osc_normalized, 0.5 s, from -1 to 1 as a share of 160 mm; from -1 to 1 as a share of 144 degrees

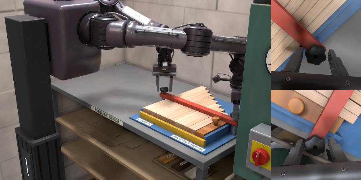R 528 -470 98, 0 0 -100, 84 54 0, 50. L 529 -70 99, 0 0 -100, -64 77 0, 50. Base. Camera -595 -1143 685, 61 70 -36, 75 -66 -1

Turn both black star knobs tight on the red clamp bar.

[-0.001, -0.001, 0.000, 0.001, 0.000, 0.353, 0.10, -0.006, 0.002, 0.002, 0.001, 0.000, 0.349, 0.09, 0.000, 0.000, 0.000]
